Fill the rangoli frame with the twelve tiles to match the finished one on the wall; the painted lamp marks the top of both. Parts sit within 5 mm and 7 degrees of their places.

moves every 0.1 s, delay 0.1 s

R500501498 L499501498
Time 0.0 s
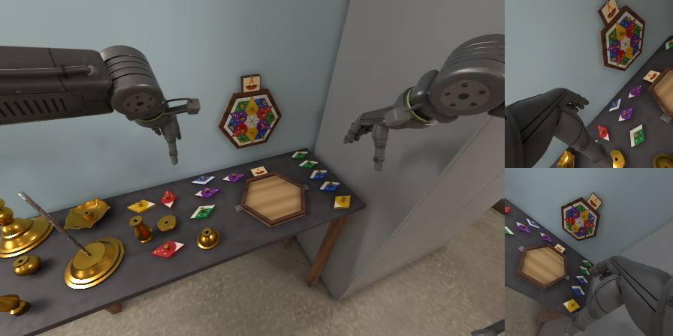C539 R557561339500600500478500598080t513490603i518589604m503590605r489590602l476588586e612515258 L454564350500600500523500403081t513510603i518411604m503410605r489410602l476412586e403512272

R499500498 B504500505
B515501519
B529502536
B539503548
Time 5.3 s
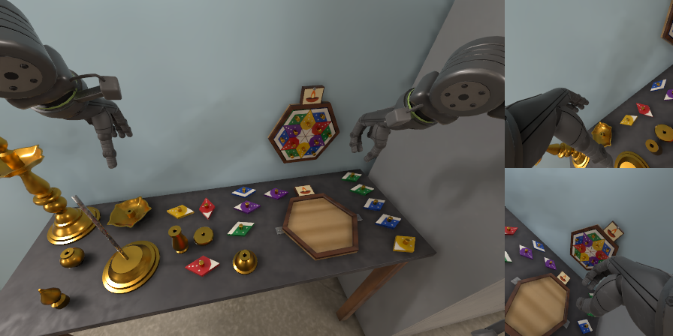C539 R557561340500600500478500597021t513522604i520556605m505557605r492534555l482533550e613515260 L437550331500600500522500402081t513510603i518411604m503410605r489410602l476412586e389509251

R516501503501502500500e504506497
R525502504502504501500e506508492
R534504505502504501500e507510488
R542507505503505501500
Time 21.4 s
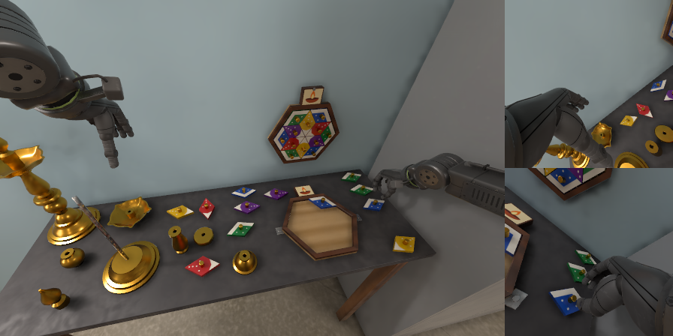C539 R603619364499600500495500600022t512522604i520557605m505557605r491534555l482533550e621555269 L438550332500600500522500402081t513510603i518411604m503410605r489410602l476412586e389509251

hold
hold
R499506498t500504500i500496500m500496500
R498512498499500499500t501504499i500497499m500499500
R498521497t500501500i500498500
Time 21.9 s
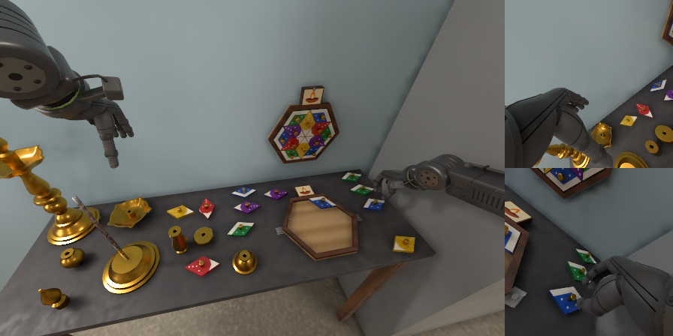C539 R603620364500600500495500600020t512523604i520556606m505556605r491534555l482533550e621555269 L438550332500600500522500402081t513510603i518411604m503410605r489410602l476412586e389509251

R498525497t500501500i500499500m499500500
R498524497t500502500i500498500m500498500r500500499l500500499
R499519498t500503500i500496500m500496500r500500501l501500500
R499512498t500503500i500495500m500496500
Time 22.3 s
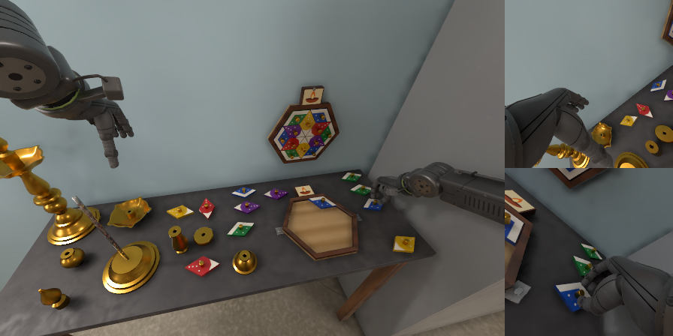C539 R603627364500600499495501600016t513526604i520553605m505555605r491534555l482533550e620555272 L438550332500600500522500402081t513510603i518411604m503410605r489410602l476412586e389509251

Rt500503500i500495500m500496500r500500501l500500501
Rt500503500i500495500m500496500
Rt500503500i500495500m500496500
Rt500498500i500500499m500498500
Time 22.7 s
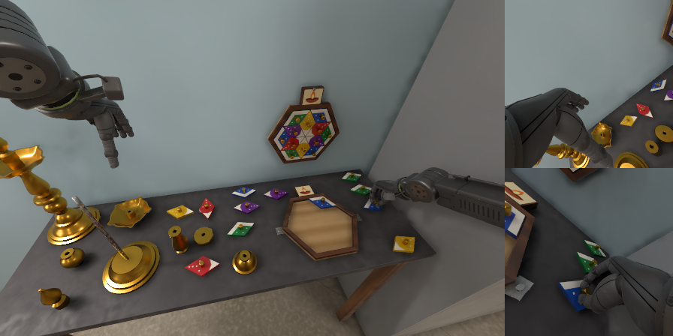C539 R603630364500600499495501600008t513529604i520548606m505550605r491534556l482533550e619556273 L438550332500600500522500402081t513510603i518411604m503410605r489410602l476412586e389509251

Rt500503499i499498499m500499499r500500499l500500499
Rt500504499r500500497l501500498
Rt501505499
R498495498l501500498
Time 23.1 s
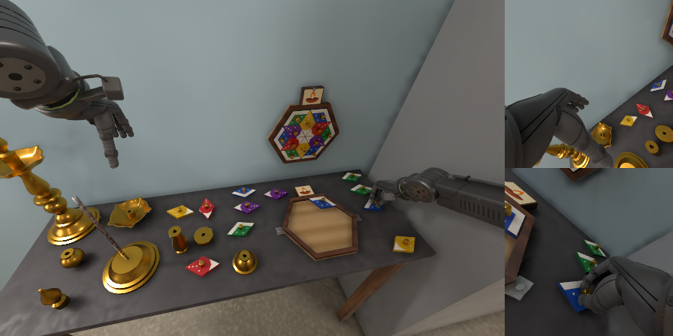C539 R603630364501600499495501600007t513529604i520547605m505549605r491534555l482533549e619556273 L438550332500600500522500402081t513510603i518411604m503410605r489410602l476412586e389509251

R497487498501499501500r500500498l500500498
R491476496501495501500i499497499m500498499
R482464493501490501500t500503499l500501499
R466463488500480500500
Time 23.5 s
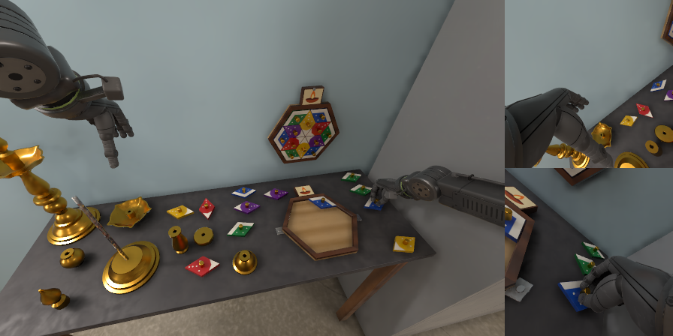C539 R603627364500600500494500600006t513529604i520547605m505549605r492534552l482533547e620555271 L438550332500600500522500402081t513510603i518411604m503410605r489410602l476412586e389509251

R449470483500470500500 L499500498
R433482478500461500500
R423492475500455500500
R417497473500452500500
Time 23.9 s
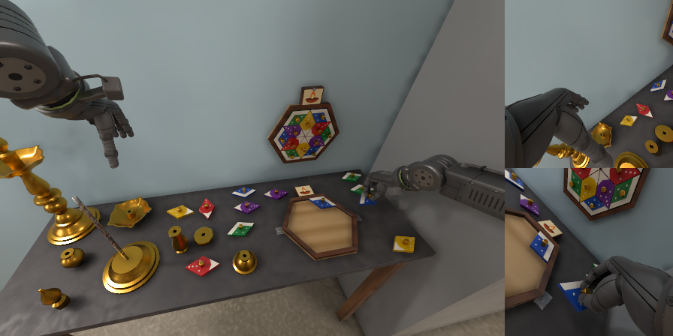C539 R589617360500600500467500594006t513529604i520547605m505549605r492534552l482534547e621555268 L438550332500600500522500402081t513510603i518411604m503410605r489410602l476412586e389509252

R414499472500450500500
R413500472500449501500e483495539 Le504499506
R413500471500449501500
R418501473499452501500
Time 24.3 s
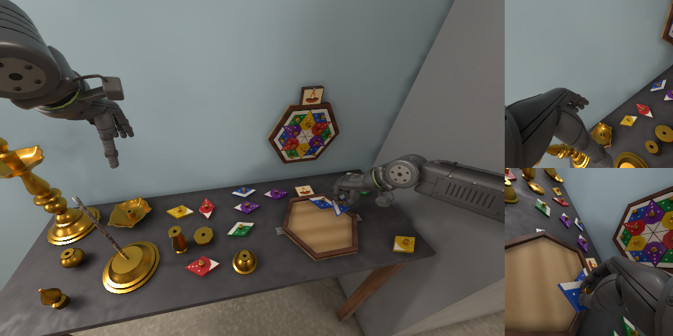C539 R563617352501600501423500564006t513529604i520547605m505549605r492534552l482534547e618554275 L438550332500600500522500402081t513510603i518411604m503410605r489410602l476412586e389509252

R427503475499457500500
R441510479499466501500
R458517485500476501500
R474520490500485501500
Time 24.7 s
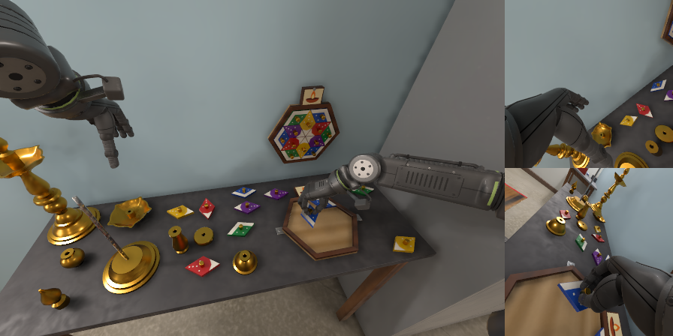C539 R539618344501600500402500520006t513529604i520547605m505549605r492534552l482534547e611553289 L438550332500600500522500402081t513510603i518411604m503410605r489410602l476412586e389508251

R487518494
R494512497
hold
hold
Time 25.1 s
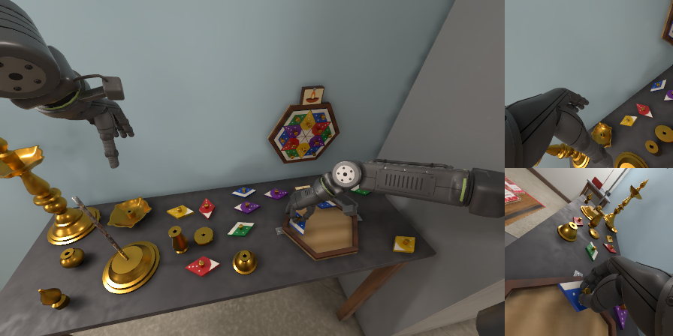C539 R533623342500600500400500507006t513529604i520547605m505549605r492534552l482534547e607555294 L438550331500600500522500402081t513510603i518411604m503410605r489410602l476412586e389508251

hold
R499500498
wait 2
R499502498t500504499i500498500m500499500r500501499e497498504
R499504498
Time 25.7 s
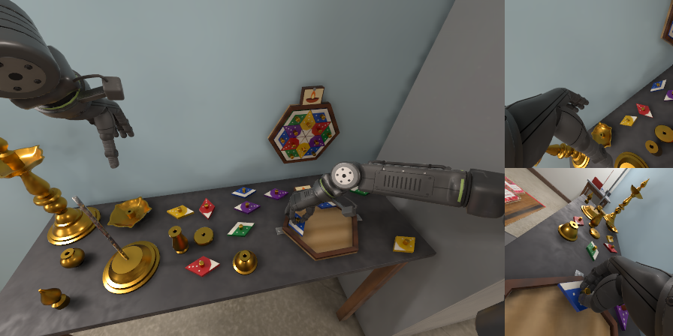C539 R533624342500600500400500507006t513529604i520547605m505549605r492534552l482534547e607555295 L438550331500600500522500402081t513510603i518411604m503410605r489410602l476412586e389508251

R498506498500500499500
R498506498
R497507498
R497507498
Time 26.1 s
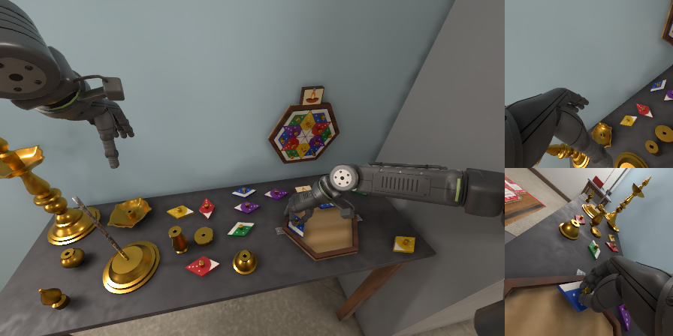C539 R532626342500600500400500507006t512529604i520547606m505550605r492535551l482534547e606555296 L438551331500600500522500402081t513510603i518411604m503410605r489410602l476412586e389509251

R498506498t500502500i500499500
R498504498t500501500i500499500m500499500
Rt500499500i500501500m500501500
Rt500498500i500502500m500502500
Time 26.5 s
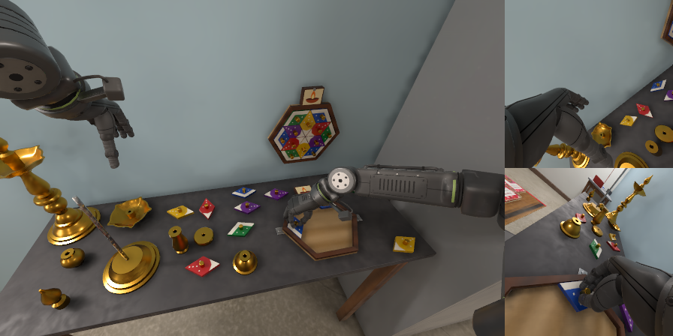C539 R532628342500600500400500507007t512529604i520547606m505549605r492535551l482534547e606555296 L438551331500600500522500402081t513510603i518411604m503410605r489410602l476412586e389509251

Rt500498500i500503500m500503500
Rt500497500i500504500m500504500
Rt500494500i500511500m500506500r500500501l500500501
Rt501496500i500512499m500504500r500499502l500499502
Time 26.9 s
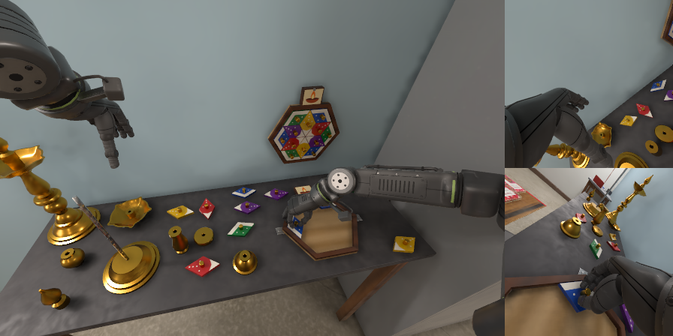C539 R532628342500600500400500507013t512526604i520549606m505553605r492535551l482534547e606555296 L438551332500600500522500402081t513510603i518411604m503410605r489410602l476412586e389509251

Ri499511499r500499503
Ri500504499l500499502
Ri500498500r500500502
Rr500500502
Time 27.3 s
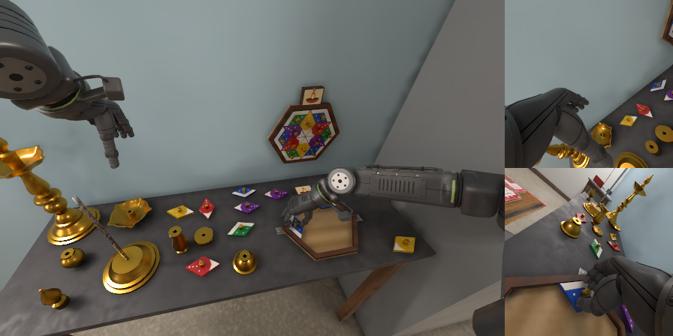C539 R532628342500600500400500507023t513522604i520561605m505556605r492534554l482533549e606555296 L438551332500600500522500402081t513510603i518411604m503410605r489410602l476412586e389509251

Ri500497501l501500501
hold
Ri500499500
hold
R499499498
R498492498
R496483498
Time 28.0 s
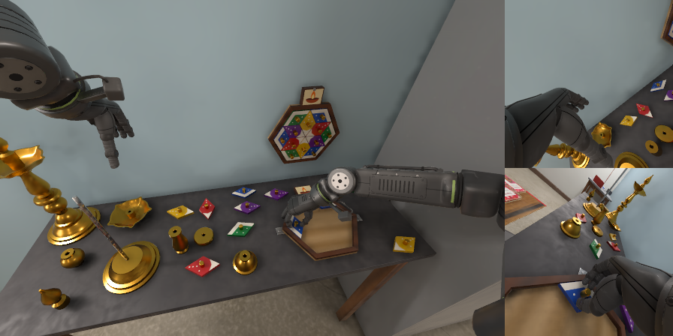C539 R532628342500600500400500507021t513522604i520557605m505556605r492534556l482533550e606555296 L438551331500600500522500402081t513510603i518411604m503410605r489410602l476412586e389509251

R485471499500497500500
R471463499500494501500
R450468497500490500500 L499500498
R432479497500487500500e455492540
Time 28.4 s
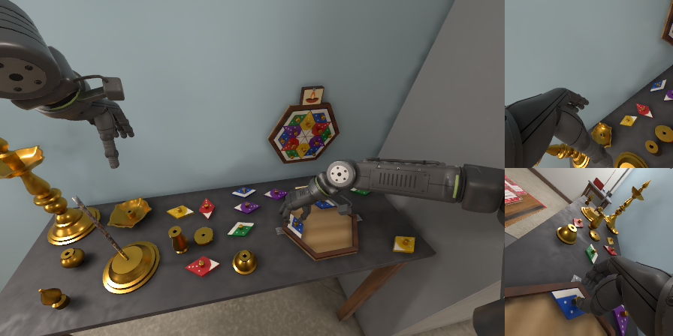C539 R528621342500600500400500505021t513522604i520557605m505556605r492534556l482533550e605553297 L438551332500600500522500402081t513510603i518411604m503410605r489410602l476412586e389509251

R421492496500484500500e443496546 L499500498
R418499496500484500500e435501545
R428504496500486501500e440507536
R443508496500489501500e450510526
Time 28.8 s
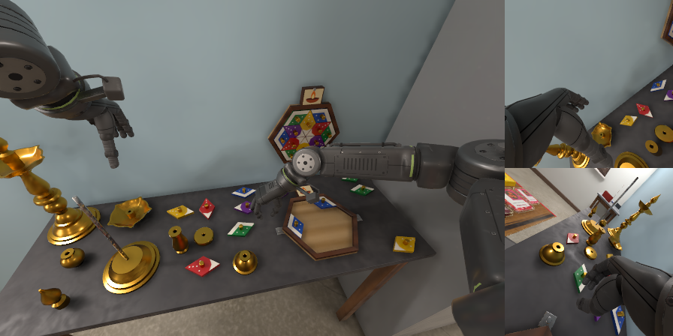C539 R506616342500600500401500489021t513522604i520557605m505556605r492534556l482533550e589551310 L438550331500600500522500402081t513510603i518411604m503410605r489410602l476412586e389508251

R463509497500493501500
R480508497
R492505498
hold
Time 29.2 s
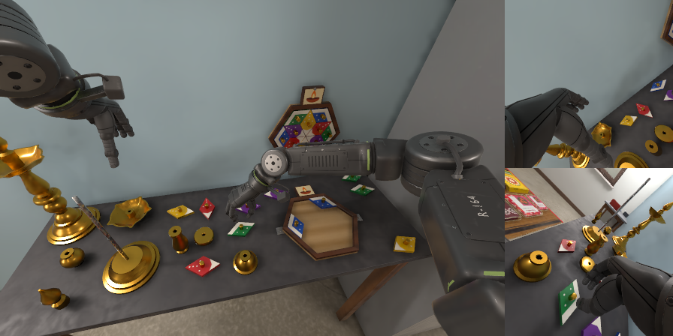C539 R491618341500600499402500479021t513522604i520557605m505556605r492534556l482533550e577552317 L438550331500600500522500402081t513510603i518411604m503410605r489410602l476412586e390508251

hold
hold
R500506499t500502500i500498500m500498500
R501513498501499500500i500499500m500499500
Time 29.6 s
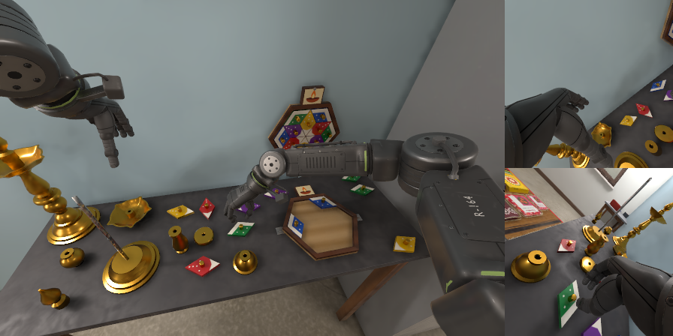C539 R490619341500600500402500479021t513522604i520557605m505556605r492534556l482533550e576553317 L438550331500600500522500402081t513510603i518411604m503410605r489410602l476412586e390508251

R501521498t500505499i500498499m500498499r500500498l500500499
R501526498t500504500i500496500m500496500r500499500l499500500
R500525498t500504500m500496500r500500501l500500501
R500520499m500496501r500500501l500500501
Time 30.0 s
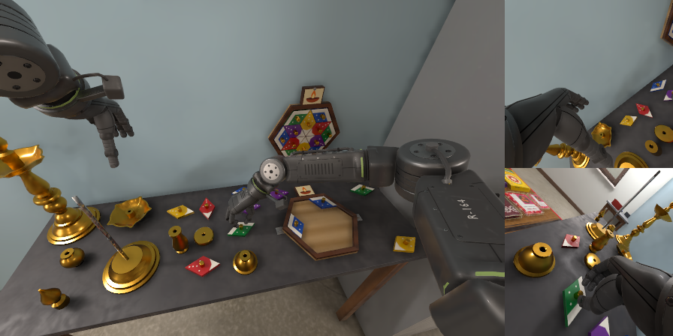C539 R491626341500600500402500478014t513527604i520553605m505553605r492533555l482533550e576556317 L438550331500600500522500402081t513510603i518411604m503410605r489410602l476412586e390508251

R499512498t500503500i500496500m500495500
Rt500504500i500495500m500495500
Ri500495500m500494500
Rt500499500m500500499
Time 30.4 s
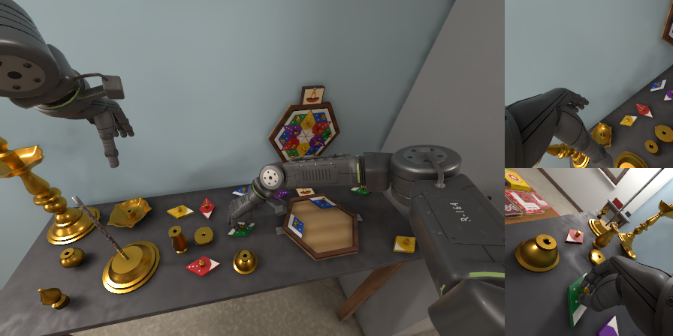C539 R491630341500600500402500478007t513529605i520549606m505548606r492534556l482533550e575559317 L438550331500600500522500402081t513510603i518411604m503410605r489410602l476412586e390508251

Rt500504498i499498499m500498498r500500499l500500499
Rt500505498i499499499r500500498l501500498
R500500499t500507498m500497499r500500497
Ri500498500l501500498
R500495499500501499500t500505499i500497499r500500498
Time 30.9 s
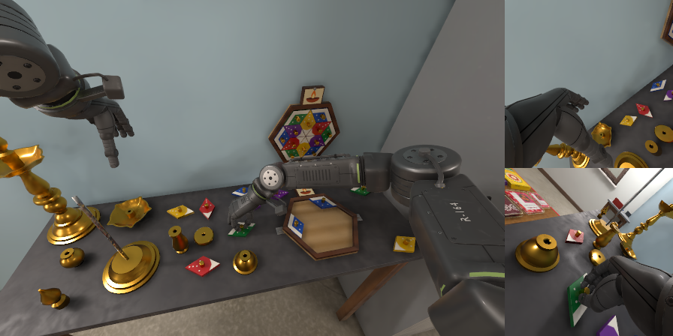C539 R491630341500600500402500478006t513530604i520549605m505548605r492534554l483533549e575559317 L438550331500600500522500402081t513510603i518411604m503410605r489410602l476412586e390508251

R501487499500502499500l500501498
R509475500500506499500e510485497
R521463501500514500500e525475491
R539462503500526500500r500501499e542469480
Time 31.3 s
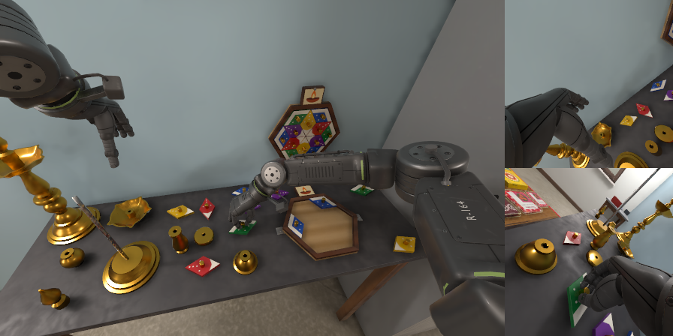C539 R493626341500600500402501481006t513529604i520548605m505548605r492534552l482533547e576557317 L438550331500600500522500402081t513510603i518411604m503410605r489410602l476412586e390508251

R559472505500539499500e555471469
R575485506500549499500e564477457
R584493506500555500500e566492448
R588497506500558501500e565507440
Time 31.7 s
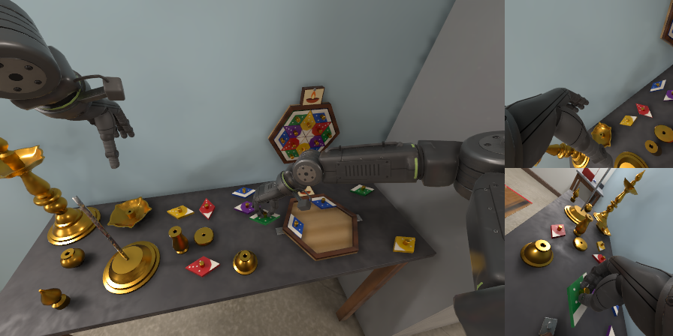C539 R512617344501600500403501524006t513529604i520548605m505548605r492534551l482534546e592547308 L438550331500600500522500402081t513510603i518411604m503410605r489410602l476412586e390508251

R590498507500560501500
R591499508500561500500
R592499508500561499500
R589501508501558499500
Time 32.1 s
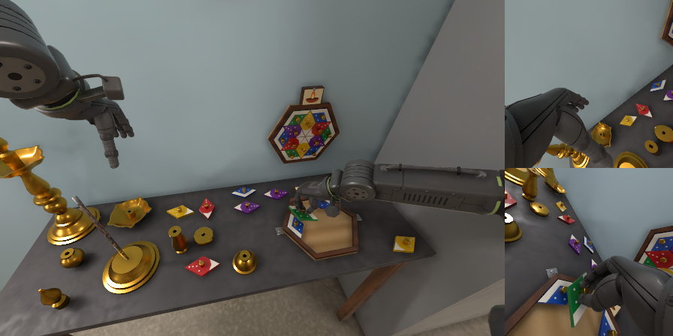C539 R540616346499600499438500578006t513529604i520548605m505548605r492534551l482534546e612550288 L438550331500600500522500402081t513510603i518411604m503410605r489410602l476412586e389508251

R583503508501554498500
R569508506501545498500
R551515504500534498500
R532519502500521499500t501505499m500498500
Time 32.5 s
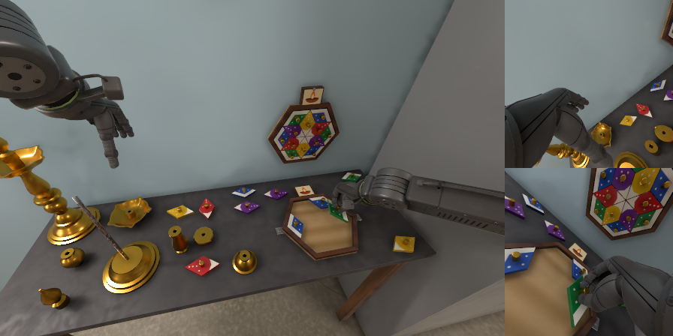C539 R565618349499600500490500600006t513529604i520548605m505548605r492534551l482534546e619554273 L438550331500600500522500402081t513510603i518411604m503410605r489410602l476412586e389509251

R516519501500511499500
R507514500
R502508499
hold
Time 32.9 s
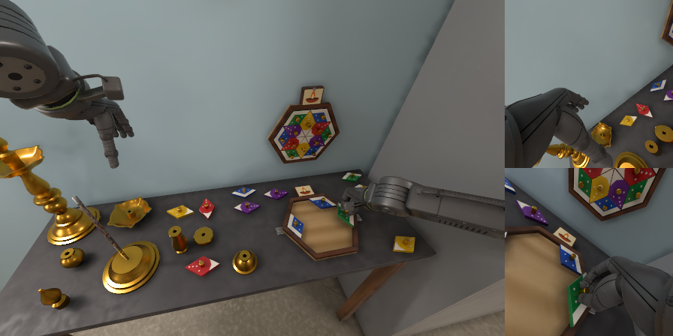C539 R572623349500600500504500600006t513529605i520548605m506548606r492534551l482534546e620555272 L438550331500600500522500402081t513510603i518411604m503410605r489410602l476412586e389508251

hold
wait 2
R499501499
R498503499500499500500
R499505500
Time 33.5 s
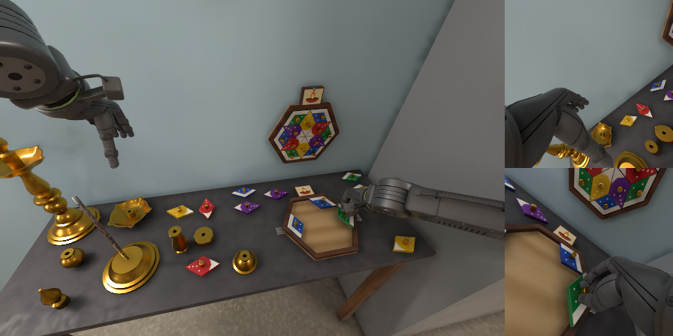C539 R572624349500600500504500600006t513529605i520548605m506548606r492534551l482534546e620555272 L438550331500600500522500402081t513510603i518411604m503410605r489410602l476412586e389508251

R500506500
R501506499
R501507499
R501507499t501504499i499498500
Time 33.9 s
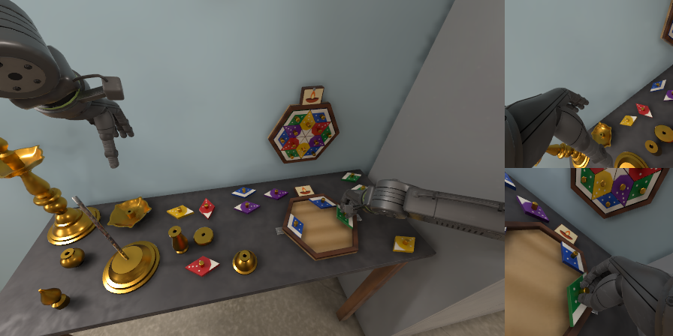C539 R572626350500600500503500600006t513529605i520548605m506548606r492534551l482534546e619555273 L438550331500600500522500402081t513510603i518411604m503410605r489410602l476412586e389508251

Rt500501500i500499500m500499500
R500503499t500499500i500501500m500501500
Rt500499500m500502500
Rt500498500i500502500m500503500
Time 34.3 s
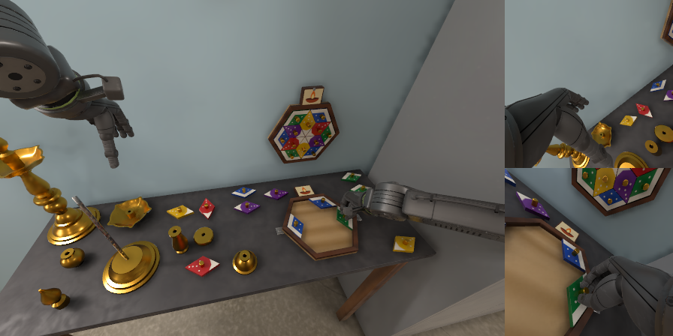C539 R572628350500600500503500600007t513528605i520549606m506548606r492534551l482534546e619555273 L438550331500600500522500402081t513510603i518411604m503410605r489410602l476412586e389508251

Rt500497500i500503500m500503500
Rt500495500i500506500m500507500r500500501l500500501
Rt500495500i500506500m500507500r500500502
Rr500499502
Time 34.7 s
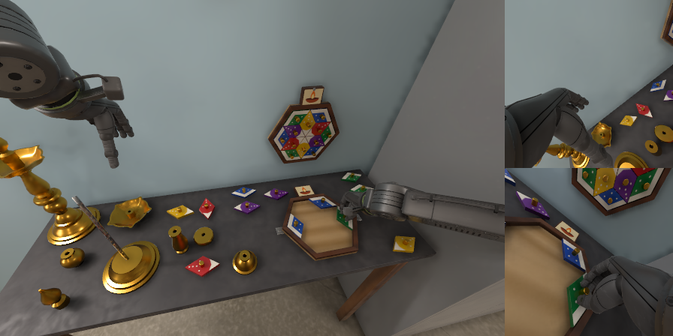C539 R572628350500600500503500600014t513525605i520552605m506552606r492534551l482534547e619555274 L438550331500600500522500402081t513510603i518411604m503410605r489410602l476412586e389508251

Rr500499502l500500501
R500498499m500500499r500500502l500500501
R501491500500499500500r500500502l500500501
R503482502l500500501 L499500498499499500500
